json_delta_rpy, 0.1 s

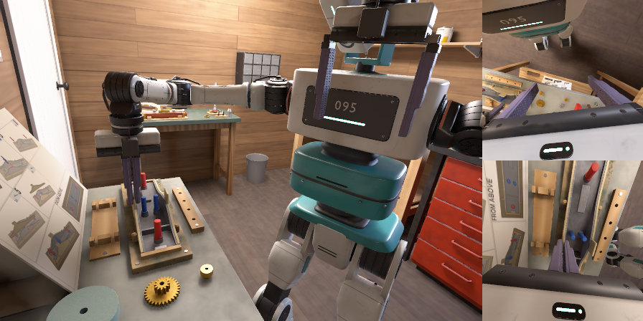R 484 -343 88, 1 0 -100, -91 41 -1, 4. L 295 75 336, 0 0 -100, 0 100 0, 128. Base. Camera 762 204 422, -73 -58 -36, -64 76 6

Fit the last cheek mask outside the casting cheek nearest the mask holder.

{"right": {"grip": 0.22}}
